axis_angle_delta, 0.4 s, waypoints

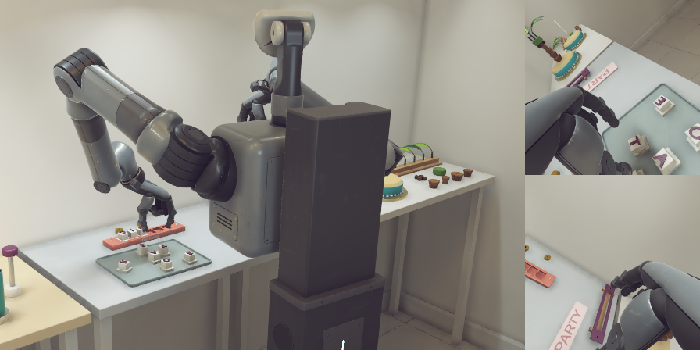R 493 -227 321, 0 0 -100, 100 0 0, 96, tips 17 -13 122, 29 106 123, 6 107 125, -18 107 121. L 515 62 95, 3 0 -100, -6 100 0, 32, tips 17 -13 123, 26 -79 125, 6 -44 75, -13 -40 67. Base. Camera -1021 823 763, 78 -56 -29, -57 -82 4

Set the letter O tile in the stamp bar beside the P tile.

right position: 0.0 0.0 0.0
left position: -4.8 0.6 -0.1; rotation: 0.02 0.02 -1.00 39.7; gripper: 3.1; thumb: 0.0 0.1 0.0; index: 0.0 0.0 0.0; middle: 0.0 0.0 0.0; ring: 0.0 0.0 0.0
base: 0.0 0.0 0.0
